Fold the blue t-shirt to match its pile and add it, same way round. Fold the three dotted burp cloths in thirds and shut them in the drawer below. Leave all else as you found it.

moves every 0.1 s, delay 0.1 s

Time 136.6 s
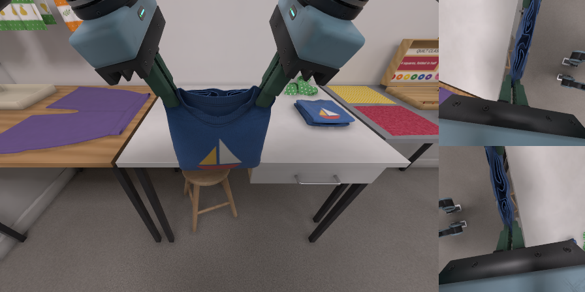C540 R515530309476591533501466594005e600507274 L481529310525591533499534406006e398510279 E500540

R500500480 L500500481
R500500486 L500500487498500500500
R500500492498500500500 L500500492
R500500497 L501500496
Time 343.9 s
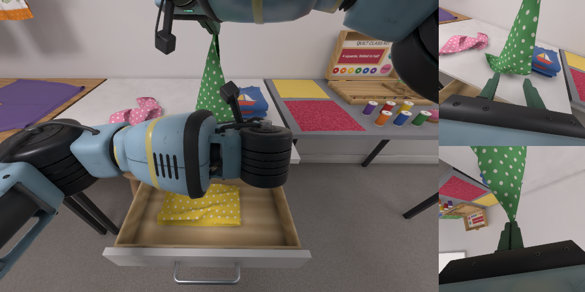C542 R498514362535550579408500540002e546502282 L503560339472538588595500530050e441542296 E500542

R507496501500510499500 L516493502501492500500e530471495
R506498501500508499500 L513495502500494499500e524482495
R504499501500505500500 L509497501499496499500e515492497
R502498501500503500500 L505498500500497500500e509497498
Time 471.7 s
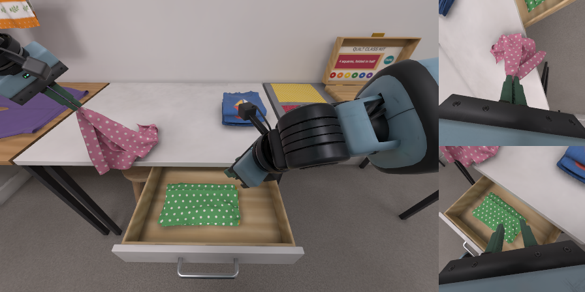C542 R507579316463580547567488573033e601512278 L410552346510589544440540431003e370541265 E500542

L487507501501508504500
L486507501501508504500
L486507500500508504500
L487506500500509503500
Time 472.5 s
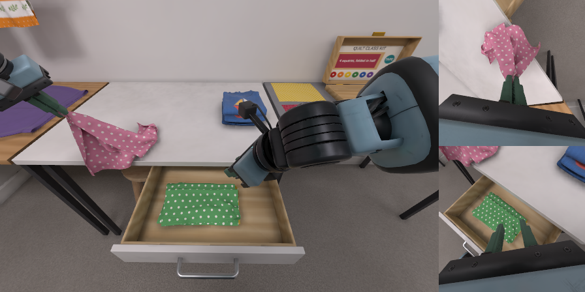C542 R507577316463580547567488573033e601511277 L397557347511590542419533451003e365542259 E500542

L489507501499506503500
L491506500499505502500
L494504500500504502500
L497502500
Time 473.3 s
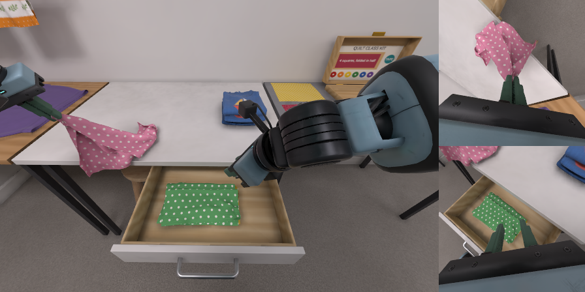C542 R507577316463580547567488573033e601511277 L392560347511591541413529460003e365543258 E500542

hold
hold
hold
hold
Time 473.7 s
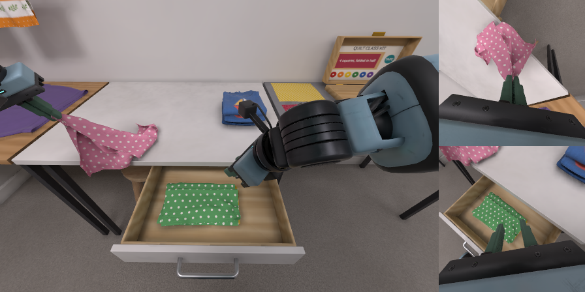C542 R507577316463580547567488573033e601511277 L392560347511591540413529460003e365543258 E500542

hold
hold
hold
hold
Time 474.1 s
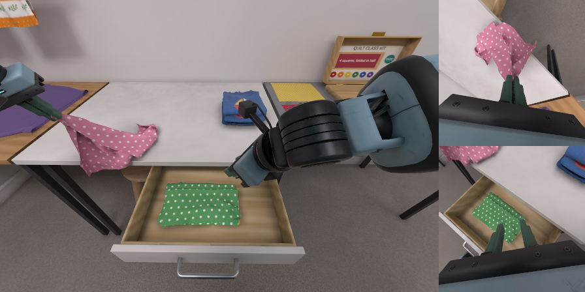C542 R507577316463580547567488573033e601511277 L392560347511591541413529460003e365543258 E500542

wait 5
L501500500 B500501500
L502500500 B500502500
L503500500 B500504500
L504500500 B500505500
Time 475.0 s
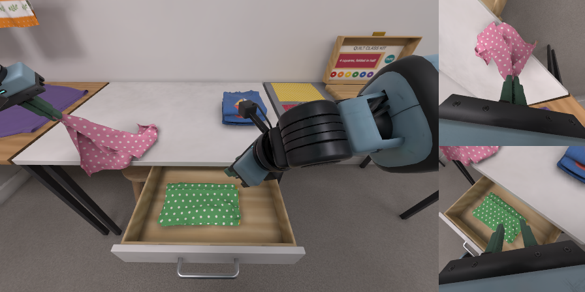C542 R507577316463580547567488573033e601511277 L393560347511591541413529460003e364543258 E500542

L505500500 B500505500
L507500500 B500506500
L508500500 B500507500
L508501500 B500508500
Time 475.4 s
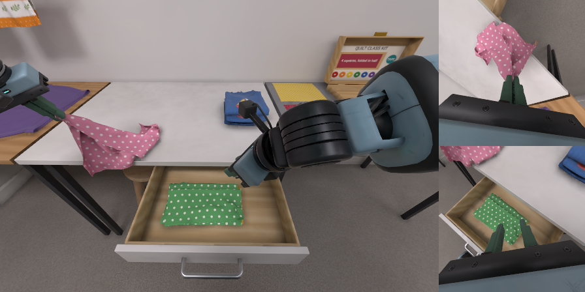C542 R507577316463580547567488573033e600511277 L395560347511591541413529460003e365543259 E500542

L508501500 B500509500
L510500500 B500510500
L511499500 B500511500
L512500500 B500512500
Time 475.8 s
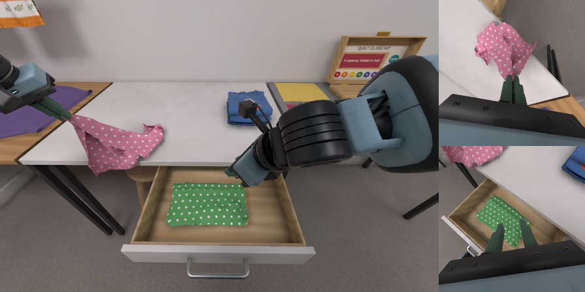C542 R507577316463580547567488573033e601511277 L399560347511591541413529460003e366543260 E500542

L512500500 B500513500
L512500500 B500513500
L513500500 B500513500
L515500500 B500514499
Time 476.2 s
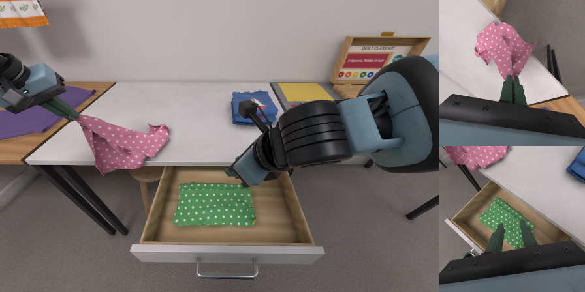C542 R507577316463580547567488573033e600511277 L405560347511591541413529460003e367543262 E500542

L516500500 B500515499
L515500500 B501516500
L515500500 B501516500
L516500500 B500516500
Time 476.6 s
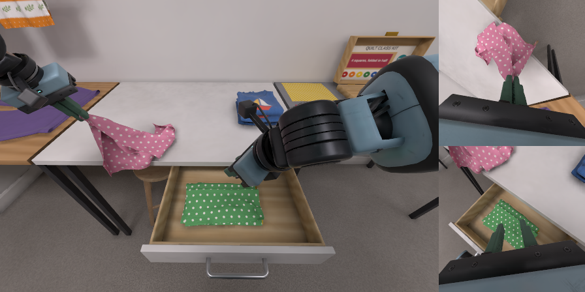C542 R507577316463580547567488573033e600511277 L412560347511591541413529460003e369543265 E500542

L517500500e504496505 B500516500
L516500500 B500516500
L516500500 B500517500
L517500500 B500517500
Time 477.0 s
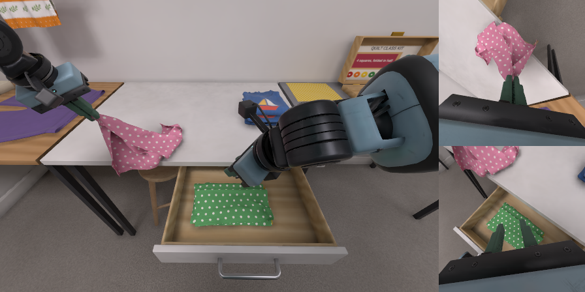C542 R507577316463580547567488573033e600511277 L419560347511591540413529460003e371542268 E500542

L517500500 B500517500
L517500500 B500517500
L516500500 B500517500
L516500500 B500516500
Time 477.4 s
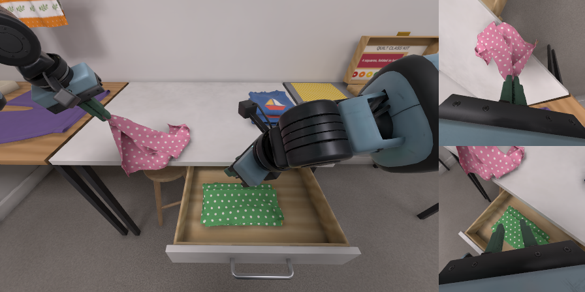C542 R507577316463580547567488573033e600511277 L427560347511591541413529460003e374542271 E500542

L516500500 B500516500
L517499500 B500516499
L516499500 B500516499
L515500500 B500515500
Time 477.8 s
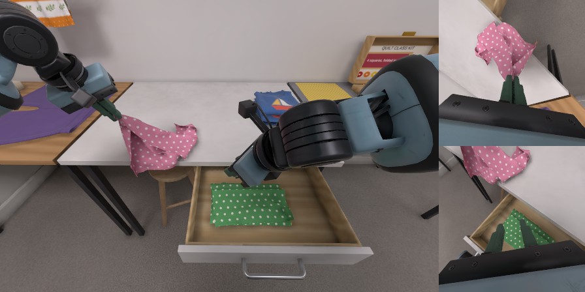C542 R507577316463580547567488573033e600511277 L434560347511591540413529460003e378542275 E500542

L515500500 B500515500
L514500499 B500514500
L513500499 B500514500
L513500500 B500513500
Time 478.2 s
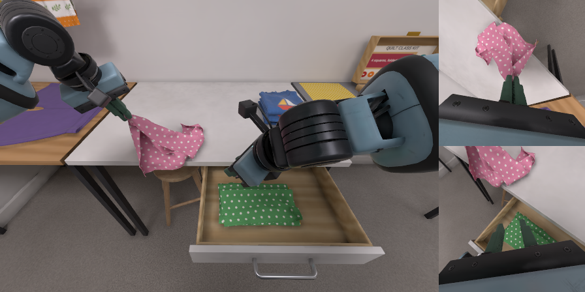C542 R507577316463580547567488573033e601511277 L439560346511591540413529460003e381542277 E500542

L513500500 B500512500
L511500500 B501511500
L511500500 B501511500
L510501501 B500510500
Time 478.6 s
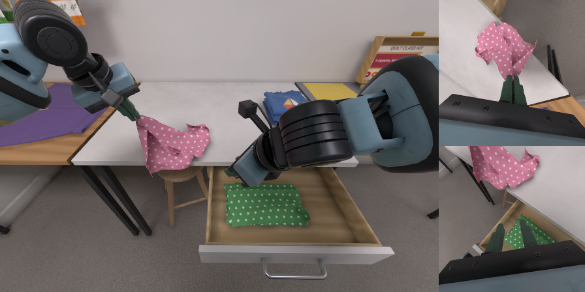C542 R507577316463580547567488573033e600511277 L445560346511591541413529460003e384542280 E500542

L508501500 B500509500
L508499499 B500508500
L508500500 B500508500
L506500501 B500507500
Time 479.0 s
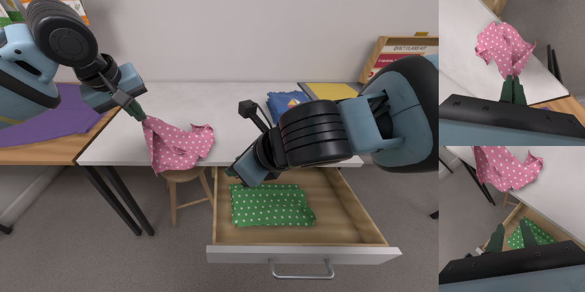C542 R507577316463580547567488573033e600511277 L449560346511591540413529460003e387542281 E500542

L505500500 B500505500
L505500500 B500504500
L504500500 B500503500
L502500500 B500502500
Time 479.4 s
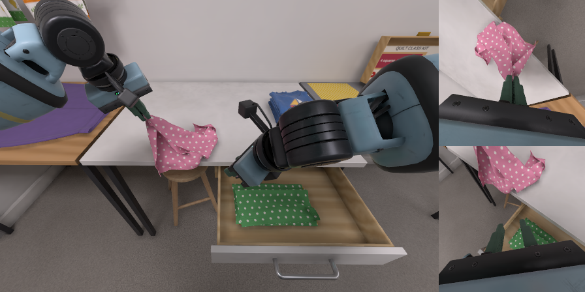C542 R507577316463580547567488573033e601511277 L452560346511591540413529460003e388542282 E500542

hold
hold
hold
R496500500501500501495
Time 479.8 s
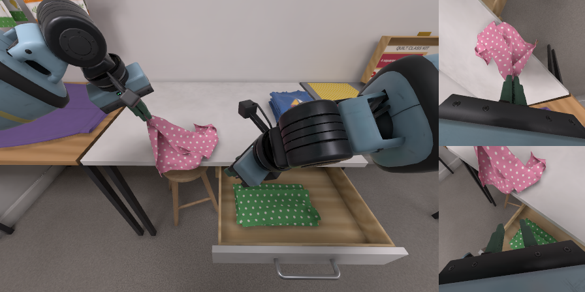C542 R507577316463580547567488573033e601511277 L452560346511591540413529460003e388542282 E500542

R491501501501501502500
R484502502502502503500
R477503503504504504500
R469506504506505506500
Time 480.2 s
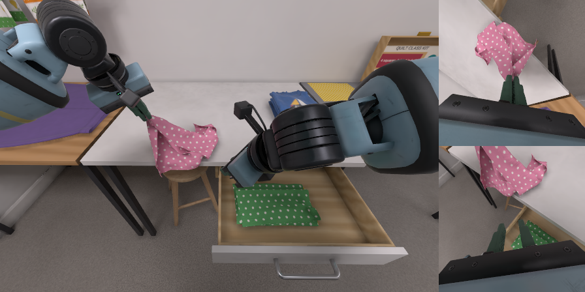C542 R502578317462577550569488571028e596513281 L452560346511591540413529460003e388542282 E500542

R464508506507505508500e469514518
R463510507507506509500
R463511506507506509500
R463512507508506509500
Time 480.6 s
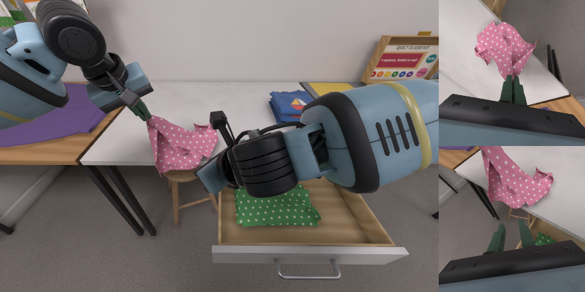C542 R486581319458567561576490564028e581521289 L452559346511591540413529460003e389541282 E500542

R464514507508506508500e463528514
R465517508508505508500e464529510
R465519509508505508500e463532507
R467522509507506509500e464536504
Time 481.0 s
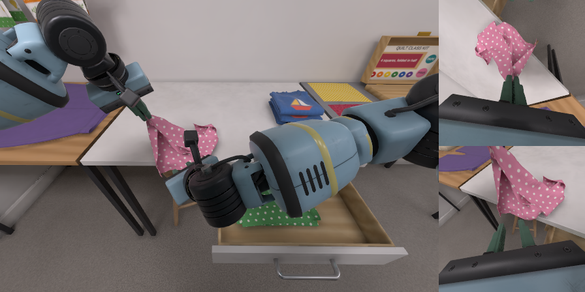C542 R470589323456553572583493556028e565535294 L452560346511591540413529460003e388542282 E500542

R470523510507506509500e467536501
R474526511507505507500e472534499
R479525513506504506500
R485522514504503505500
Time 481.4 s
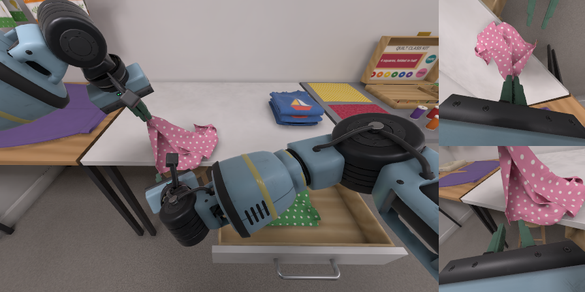C542 R457599328456540581587498548028e552550294 L452560346511591540413529460003e389542282 E500542

R490519513503502503500
R494514510502502502500
R496509506501501501500
hold
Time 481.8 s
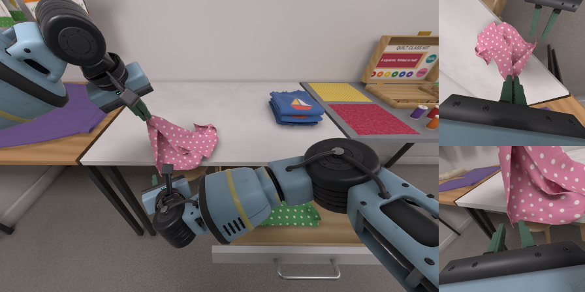C542 R453606333458535584589500545028e548557293 L452560346511591540413529460003e388542282 E500542

hold
hold
R500501501
R499503502e497499499
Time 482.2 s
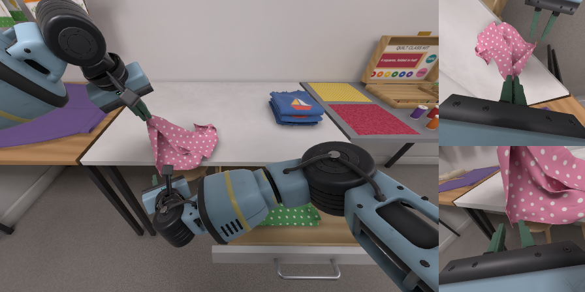C542 R453606333458534584589500545028e548558293 L452560346512591540413529460003e388542282 E500542

R498504503e496500499
R497504503e497501499
R498504503
R498503504
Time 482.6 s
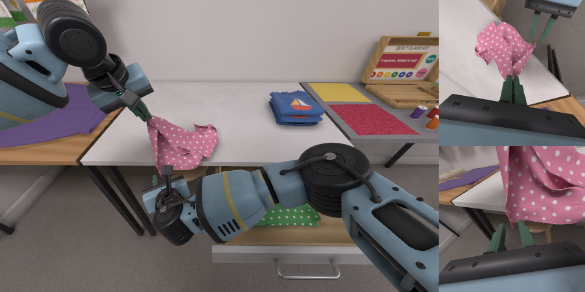C542 R452608334457534584589500545028e546558292 L452560346511591540413529460003e388542282 E500542

R498504504
R497504504
R497503504
R498503504
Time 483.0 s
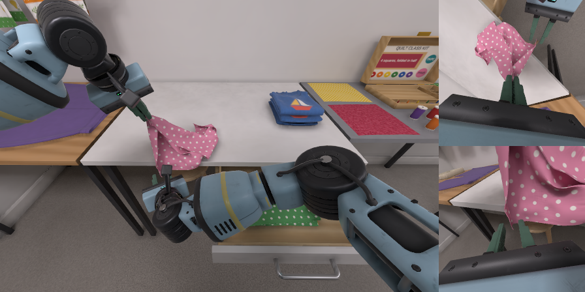C542 R451610336458534584589500545028e545559292 L452560346511591540413529460003e388542282 E500542

R498502504
R498502504
R497502505
R497503504
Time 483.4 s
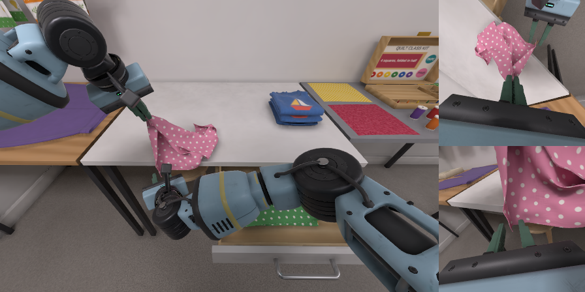C542 R450611338457534584589500545028e544560291 L452560346511591540413529460003e388542282 E500542

R498502504
R498502505
R498502505
R498502504
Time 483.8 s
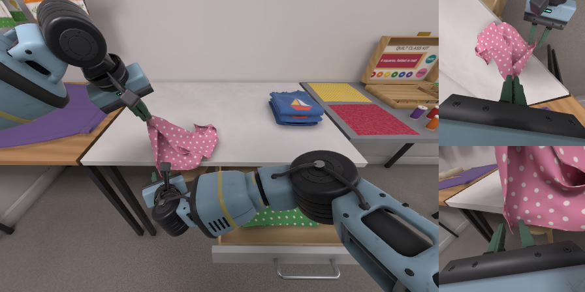C542 R449612340458534584589500545028e543561291 L452560346511591540413529460003e388542282 E500542

hold
hold
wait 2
R500500500500500500491
hold
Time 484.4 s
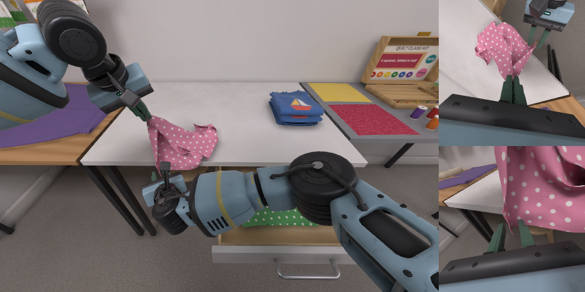C542 R448612341457534584589500545028e543562291 L452560346511591540413529460003e388542282 E500542

hold
R500500500500500500491
hold
R500500500500500500496
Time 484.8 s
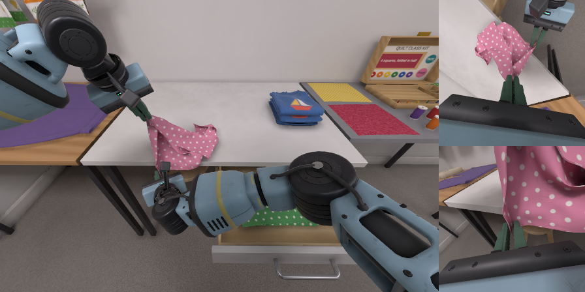C542 R448612341457534584589500545010e543562291 L452560346511591540413529460003e388542282 E500542

hold
R500500500500500500497
hold
hold
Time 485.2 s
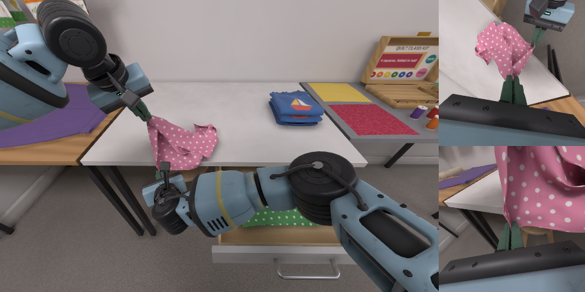C542 R448612341457534584589500545002e543562291 L452560346511591540413529460003e388542282 E500542

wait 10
R501497498
R503494496500499499500e503491503 L500499500499499499500
R505490492500498498500 L499498500499499498500
R507486489499497497500 L499497499499498498500
R510480486498496495500 L499495499498497497500
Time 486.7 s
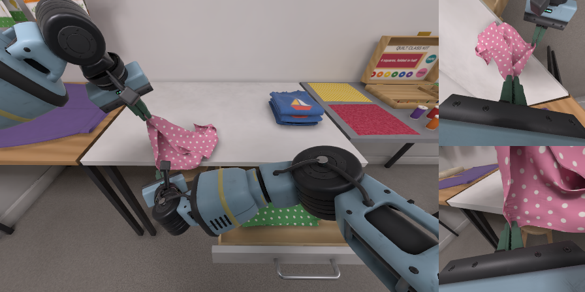C542 R450609339457535583588499547002e544558292 L452559346512591540414530459003e388542282 E500542

R513476485499495494500e517473506 L500493499497497496500
R515476486499494494500e518468505 L500492499496496495500
R516476488498493493500 L500492499496495495500
R518477490497492492500 L501491498496494494500
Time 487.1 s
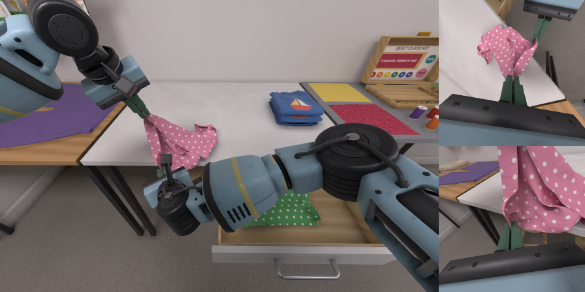C542 R456599332453541578584492554002e554544295 L451557346517592536419533452003e389541283 E500542

R519477491497492491500 L501490498496494493500
R519477491497492491500e521462497 L501489498495494493500
R520478491497492491500 L501488497495494493500
R521478493497492491500 L502488497495494493500
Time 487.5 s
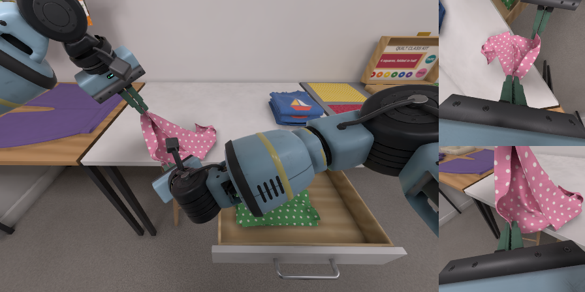C542 R464590328450551570575484565002e564529294 L452553345523592531427537442003e389540283 E500542

R521479494497492491500 L502489497495494493500
R520476496498491492500e520462486 L502486497495493492500
R520476497498491492500e519462483 L502486497495493492500
R521475499497492491500e522473485 L502486497495493492500
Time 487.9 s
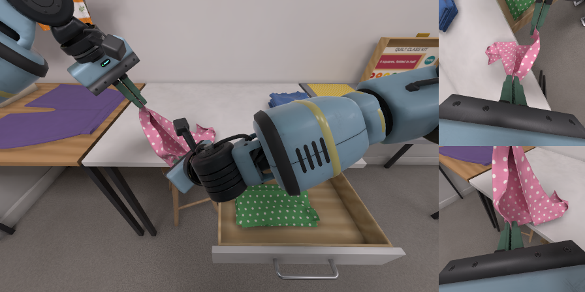C542 R474579325449560562563477574002e574512288 L453546343531592526438540432003e390538283 E500542

R521472501497493491500e525483488 L503484496495493492500
R522474501497492491500e526492490 L503486496495493492500
R522474501498492492500e526497491 L504486496495493492500
R521473502498492492500e525500492 L504485495494493492500
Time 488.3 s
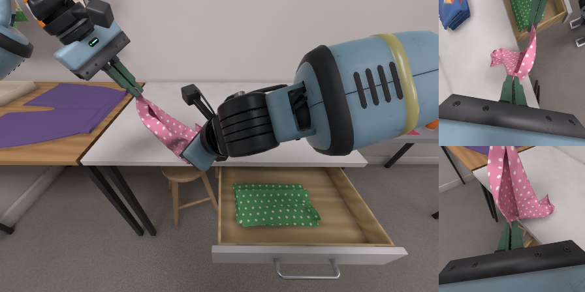C542 R484567325451569553551473582002e585507283 L454540342539589523451541423003e390537283 E500542

R521473502498492491500e521505495 L505484495494493492500
R521473502497492491500e517506496 L505484495495493492500
R520472502497492491500 L505484495495493492500
R519471502498491491500 L504484495494493492500
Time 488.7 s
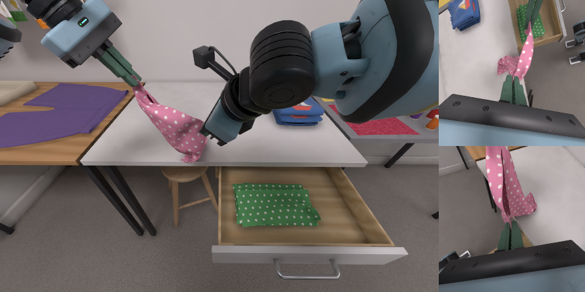C542 R493554326455577544537471588002e593508280 L456533339548586520464540415003e391535283 E500542

R517470501498492492500e506497496 L504484495495493492500
R516471502498493492500e502501500 L505484495495494492500
R515471503498494493500 L505484495496495493500
R514470503498494494500 L505484494496495494500
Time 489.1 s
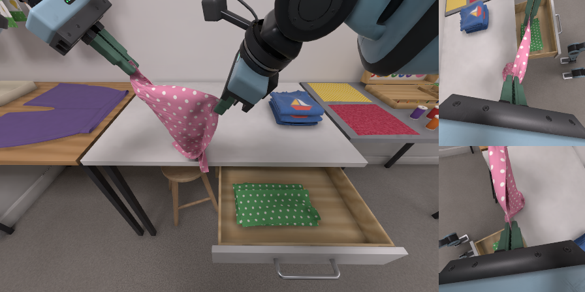C542 R500543327459583537525471592002e594507279 L458526337555582518476536410003e391534283 E500542

R513468502499494494500e495498501 L505484494496495494500
R513468503499495494500 L505483494496495494500
R512469504498495494500 L504483494496495494500
R511468503499495494500e487492501 L504483493496495494500
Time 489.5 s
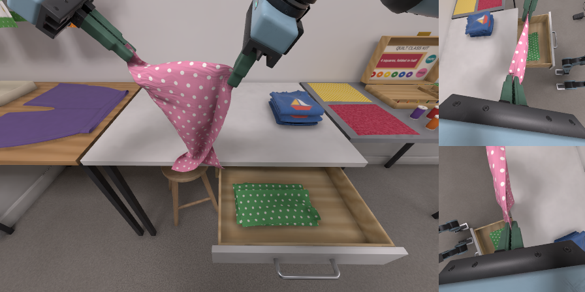C542 R506527328465588531513472595002e591504279 L460518334561577518488532406003e391531283 E500542

R510469502499495494500e486494502 L505484493496495495500
R508474503499496495500e486491500 L504486495497496495500
R506479503499497497500 L503489496498497496500
R504485502499498498500 L502493497498498498500
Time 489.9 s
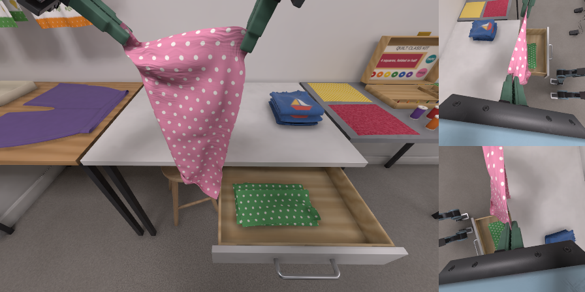C542 R510515329470591527504473596002e585501279 L462512332566573518496527404003e392529283 E500542

R502491501500498498500 L501496498499498499500
R502496500 L500498499
R501499500500500500500
hold
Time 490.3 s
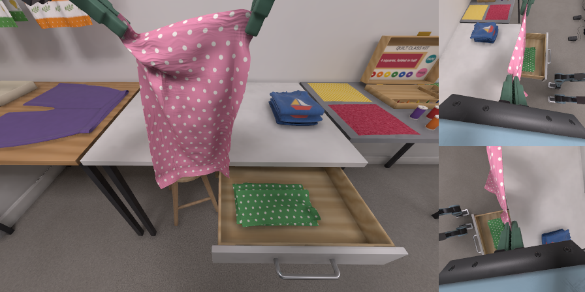C542 R511511329471592526501474596002e584499279 L462510331567572518499526403003e392529283 E500542

hold
hold
hold
hold
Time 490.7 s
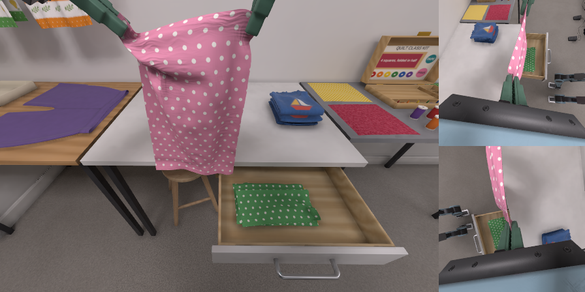C542 R511511329471592526502474596002e584499279 L462510331567572518499526403003e392529283 E500542

hold
hold
hold
hold
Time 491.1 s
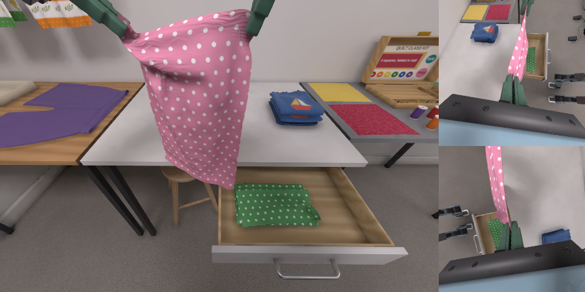C542 R511511329471592526502474596002e584499279 L462510331567572518499526403003e392529283 E500542

hold
hold
hold
hold
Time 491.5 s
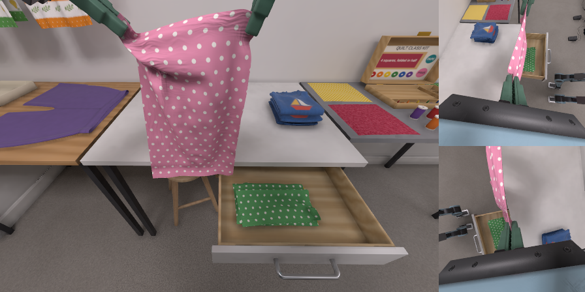C542 R511511329471592526502474596002e584499279 L462510331567572518499526403003e392529283 E500542

hold
hold
hold
hold
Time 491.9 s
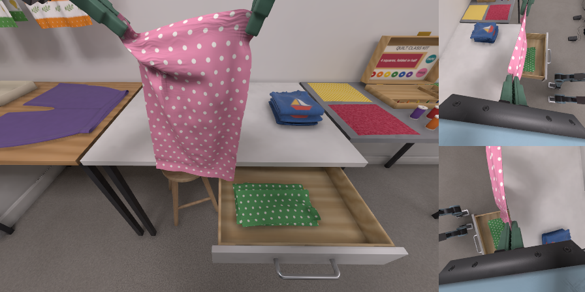C542 R511511329471592526502474596002e584499279 L462510331567572518499526403003e392529283 E500542

hold
hold
hold
hold
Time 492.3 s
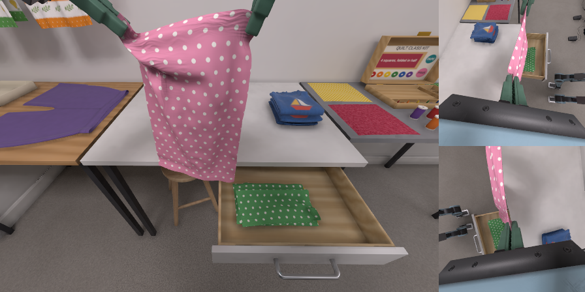C542 R511511329471592526502474596002e584499279 L462510331567572518499526403003e392529283 E500542

hold
hold
hold
hold
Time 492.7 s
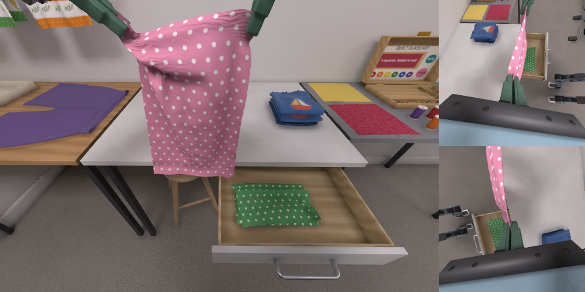C542 R511511329471592526502474596002e584499279 L462510331567572518499526403003e392529283 E500542

hold
hold
hold
hold
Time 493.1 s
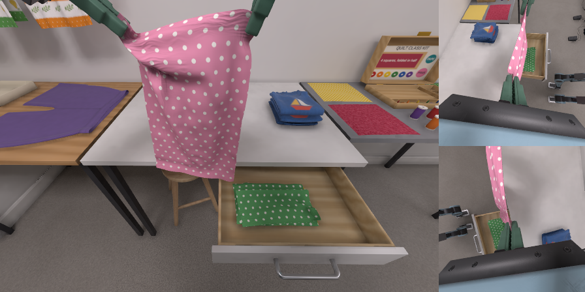C542 R511511329471592526502474596002e584499279 L462510331567572518499526403003e392529283 E500542

hold
hold
hold
hold
